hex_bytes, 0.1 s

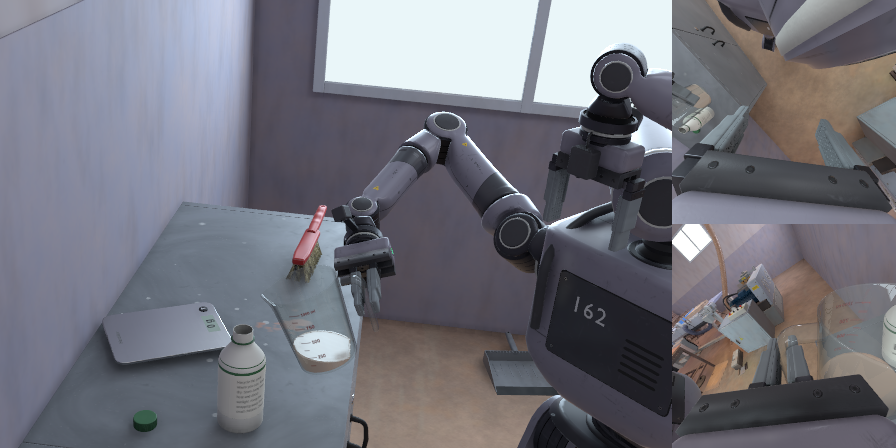R 101 673 1167, 3 29 -96, -94 34 7, 14. L 365 441 1010, 0 100 0, 64 0 -77, 94. Camera 894, 3 42 91, 100 -8 0

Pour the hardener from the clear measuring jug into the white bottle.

8947FF8A37708518A6FFF800800800800800800000
